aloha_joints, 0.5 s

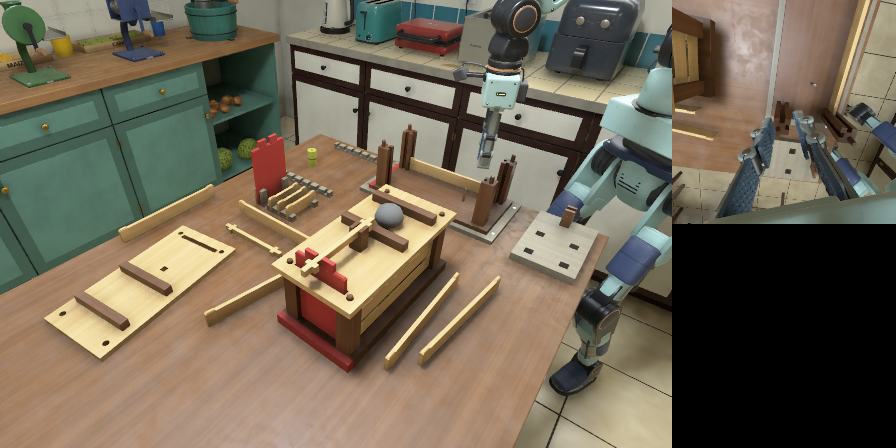R joints -11 36 -17 92 13 55 25, 561 -6 195, -1 1 -100, -58 -81 0, 30. Torso joints 393. Base. Camera 1165 656 625, -29 -75 -60, -94 35 0
[-0.189, 0.623, -0.290, 1.600, 0.220, 0.964, 0.442, 0.22, 0.393, 0.000, 0.000, 0.000]

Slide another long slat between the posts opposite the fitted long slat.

[-0.292, 0.715, -0.175, 1.522, 0.107, 0.774, 0.221, 0.22, 0.393, 0.000, 0.000, 0.000]
